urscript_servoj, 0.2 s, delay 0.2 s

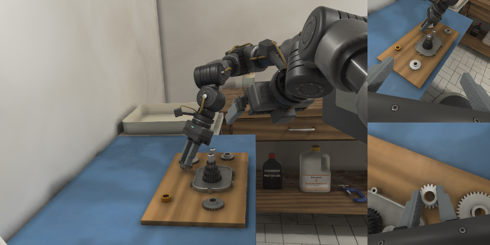R joints 65 70 -74 126 -63 -29 -59, 481 -372 56, 48 13 -87, 26 -97 0, 25. L joints 89 39 -65 142 -54 -4 -69, 383 22 294, 12 -82 -56, -99 -11 -6, 110. Torso joints 691. Camera 641 731 511, -14 -95 -28, -98 17 -8
servoj([1.1343, 1.2233, -1.2953, 2.2009, -1.0987, -0.5021, -1.0350]) # right
rq_move(197) # right
servoj([1.5556, 0.6800, -1.1339, 2.4714, -0.9482, -0.0704, -1.2025]) # left
rq_move(0) # left
set_torso([0.691])

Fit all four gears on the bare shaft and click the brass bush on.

servoj([1.3410, 1.2783, -1.2628, 2.3283, -1.2173, -0.2272, -1.1304]) # right
rq_move(254) # right
servoj([1.5568, 0.6799, -1.1335, 2.4706, -0.9484, -0.0690, -1.2018]) # left
